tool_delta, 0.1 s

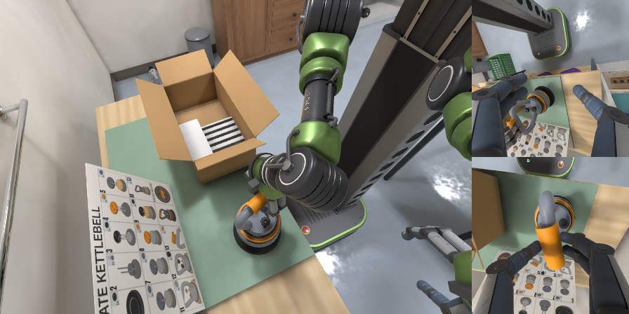R 35 510 221, -7 100 5, 58 8 -81, 26, tips 0 -20 144, 12 21 146, -12 25 146. L 308 460 70, -3 90 43, 6 43 -90, 70, tips 0 44 145, 12 -43 147, -12 -43 147. Base. Camera 776, -4 83 55, 100 5 0

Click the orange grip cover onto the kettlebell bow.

R500501513504502506485t500520493i500480492m500482494 L500500500500500500501t500500500i500500500m500500500 B500500500
